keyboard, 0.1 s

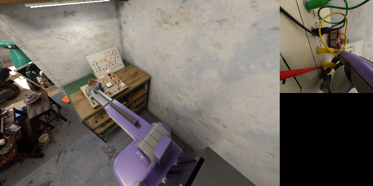R -411 763 717, 47 73 50, -69 -5 72, 0, tips 17 37 104, 19 56 103, 7 32 70, -8 29 64, -17 31 56. Base. Head -42 50. Camera 1673, 0 76 65, 100 0 0

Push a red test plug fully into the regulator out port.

> thumb 0 1 -1 index 0 -1 -1
